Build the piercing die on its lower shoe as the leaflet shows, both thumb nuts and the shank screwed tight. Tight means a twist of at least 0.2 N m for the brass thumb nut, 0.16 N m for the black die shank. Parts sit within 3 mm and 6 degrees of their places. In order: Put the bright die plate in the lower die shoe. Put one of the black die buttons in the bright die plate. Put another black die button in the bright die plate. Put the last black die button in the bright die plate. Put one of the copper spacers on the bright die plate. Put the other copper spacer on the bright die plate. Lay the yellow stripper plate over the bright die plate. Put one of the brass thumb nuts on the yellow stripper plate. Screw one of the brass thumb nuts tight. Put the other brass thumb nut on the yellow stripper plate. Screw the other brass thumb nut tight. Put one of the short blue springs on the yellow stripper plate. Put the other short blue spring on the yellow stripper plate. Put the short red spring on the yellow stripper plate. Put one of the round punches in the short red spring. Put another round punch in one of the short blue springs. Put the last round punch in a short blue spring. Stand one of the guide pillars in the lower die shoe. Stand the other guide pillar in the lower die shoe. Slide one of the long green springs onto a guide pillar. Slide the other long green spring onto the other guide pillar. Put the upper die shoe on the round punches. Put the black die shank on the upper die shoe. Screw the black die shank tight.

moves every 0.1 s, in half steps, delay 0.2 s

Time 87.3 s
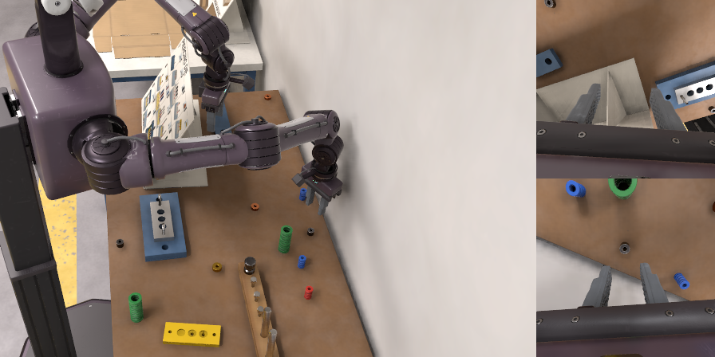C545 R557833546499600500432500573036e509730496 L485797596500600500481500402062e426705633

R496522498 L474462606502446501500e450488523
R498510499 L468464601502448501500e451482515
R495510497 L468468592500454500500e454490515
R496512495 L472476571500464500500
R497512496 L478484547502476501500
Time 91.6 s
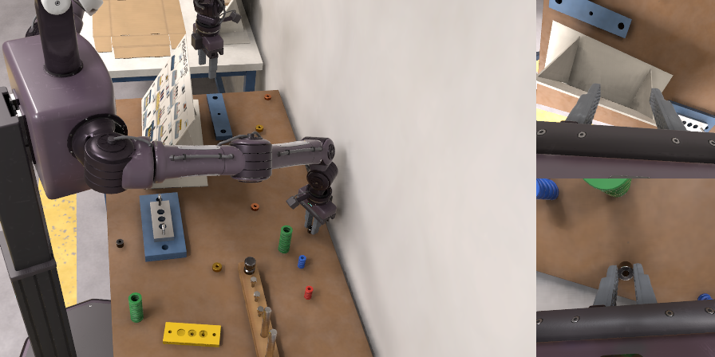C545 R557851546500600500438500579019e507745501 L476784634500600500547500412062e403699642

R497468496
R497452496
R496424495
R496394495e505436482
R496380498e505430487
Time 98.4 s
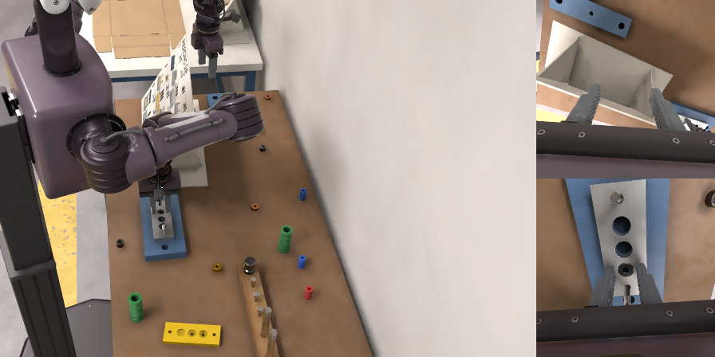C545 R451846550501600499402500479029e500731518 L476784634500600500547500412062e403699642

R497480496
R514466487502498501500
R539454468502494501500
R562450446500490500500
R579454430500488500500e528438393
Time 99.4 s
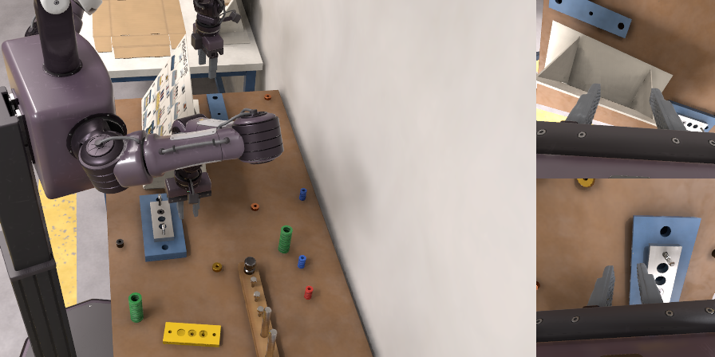C545 R474829531500600501405500467028e509718481 L476784634500600500547500412062e403699642

R589476424498486499500
R576478436498488499500
R555484454500492500500
R533490472499494497500
R513496489499498497500
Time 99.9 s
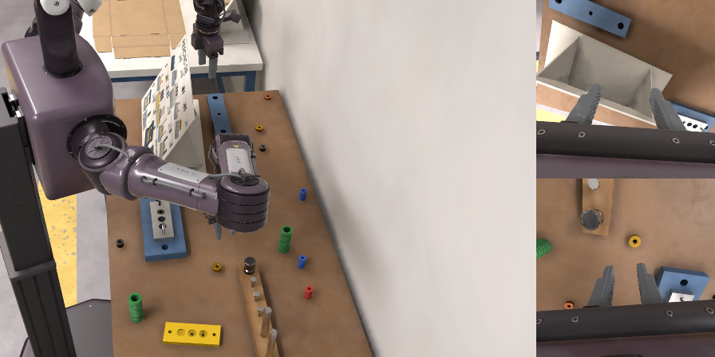C545 R498822511500600500411500455028e502722444 L476784633500600500547500412062e403699642

hold
hold
hold
hold
hold
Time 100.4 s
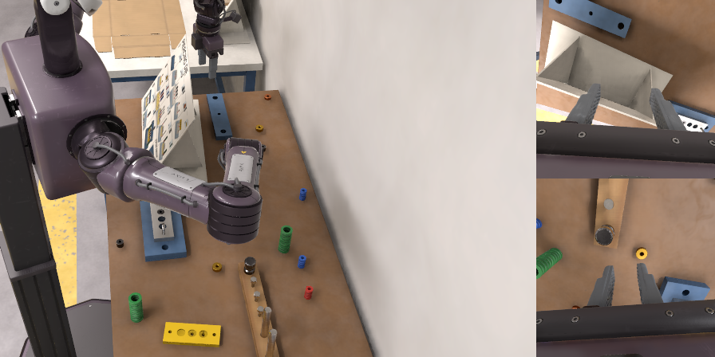C545 R503821507500600500412500453028e499722440 L476784634500600500547500412062e403699642

R497498501
hold
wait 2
B499501497
B497504487
B494509473
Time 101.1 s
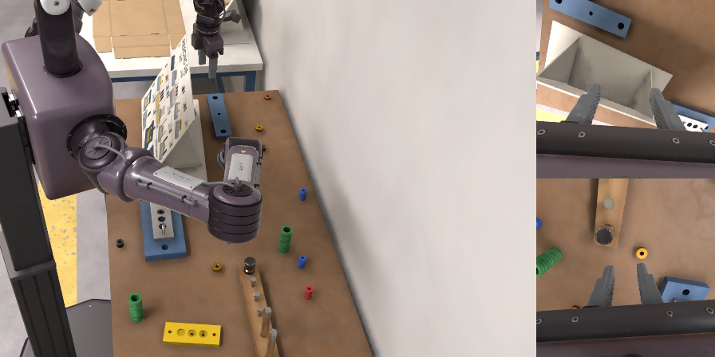C545 R503821508500600500412500453028e499722440 L476784634500600500547500412062e403699642

B491514460
B488517449
B486520440
B485523433
B485524429
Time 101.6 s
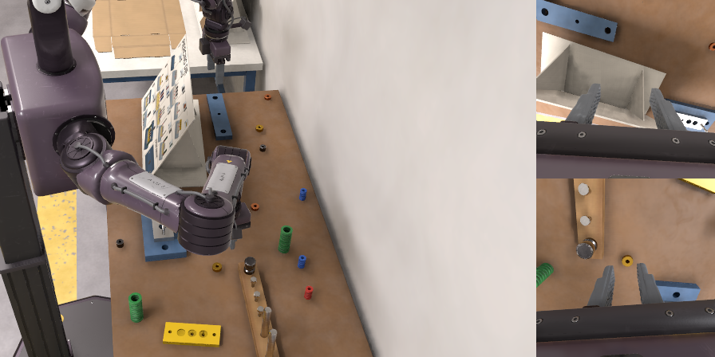C545 R495821498500600500407500464028e483722431 L483784626500600500536500407062e411699643

B485524428
B485524431
B486522435
B487519442
B489516451
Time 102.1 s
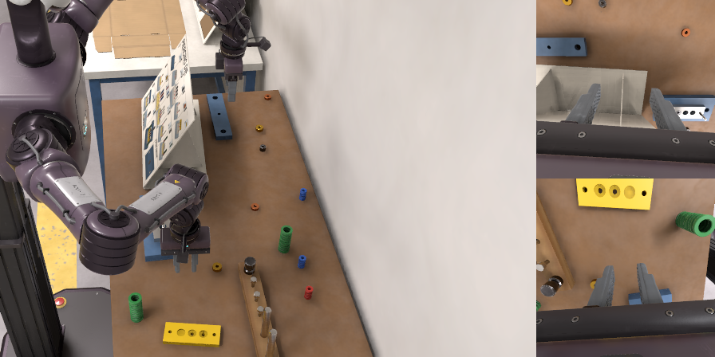C545 R470821479500600500400500493028e436722419 L496784605500600500507500400062e435699642

B492513463
B495508476
B498503490
hold
hold
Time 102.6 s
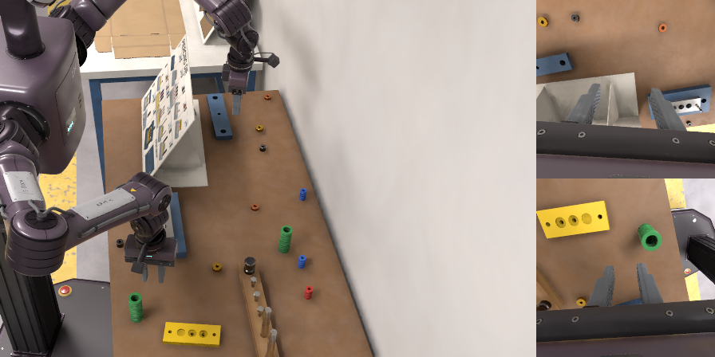C545 R455821473501600500400501508028e417722418 L500784594500600500492500400062e443699639

hold
hold
hold
hold
hold
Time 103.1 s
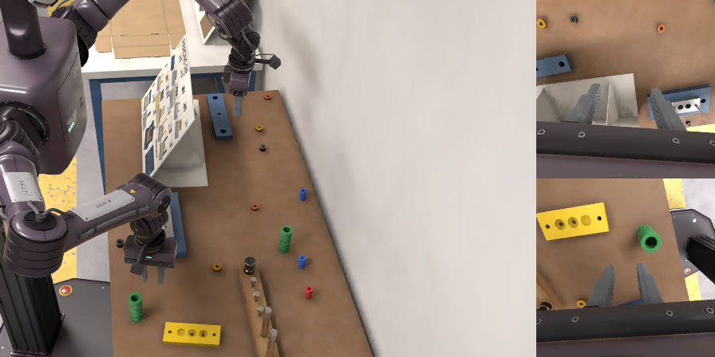C545 R456821473500600500400500508028e417722418 L500784594500600500493500400062e443699640

hold
hold
L503518512500512500474
L512540525500524500500
L521566540500538500500
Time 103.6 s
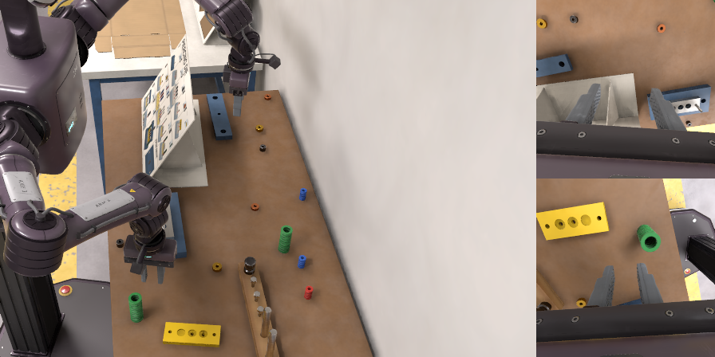C545 R456821473500600500400500508028e417722418 L500784594500600500493500400062e443699640

L528584552500550500500
L533592557500554498500e521550506
L533594559498556498500e521566510
L531596560500556498500e521574508
L533596557500556498500e522576500
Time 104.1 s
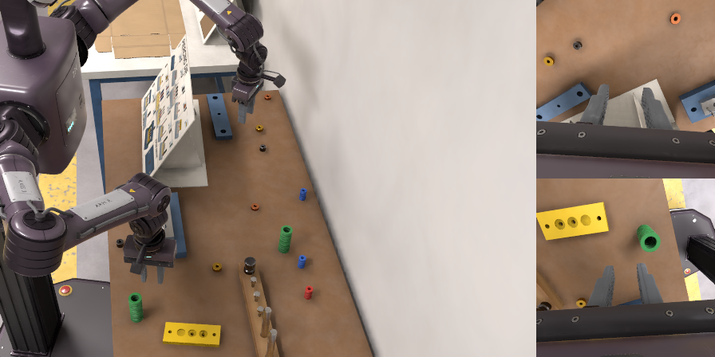C545 R456821473500600500400500508028e417722418 L507803605499600500455500411036e447708641

L533596557500558498500e522576494
L533596557500558498500e523576484
L533592555500556498500e526564472
L528586550500552498500e525562466
L523566538500540498500
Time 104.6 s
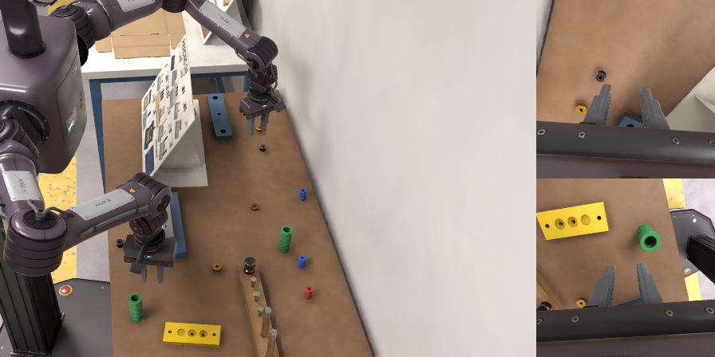C545 R456821473500600500400500508028e417722418 L516830622499600500415499447036e452728641

L514546527500528498500
L507520511500516498500
hold
hold
L498498500
